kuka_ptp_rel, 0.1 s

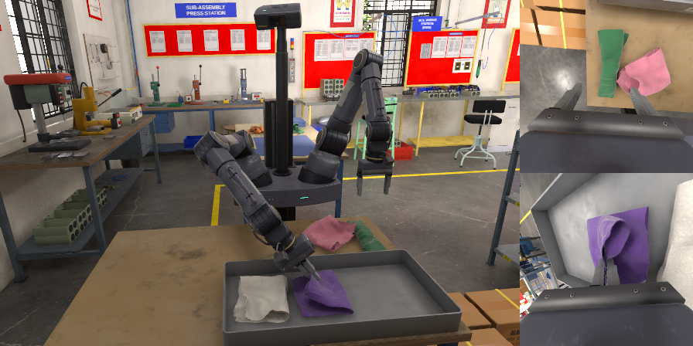R joints 11 73 27 62 -13 41 10, 638 -10 72, 12 60 -79, -6 -79 -61, 3. L joints -2 9 -13 126 -26 44 8, 331 282 198, 0 0 -100, -1 -100 0, 90. Torso joints 580. Base. Camera 1442 -224 665, -95 8 -32, 9 100 -3

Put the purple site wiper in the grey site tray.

R: PTP_REL {A1 1.12, A2 0.71, A3 0.60, A4 -0.22, A5 0.23, A6 -0.08, A7 -1.36}
R: GRIP(0.3)
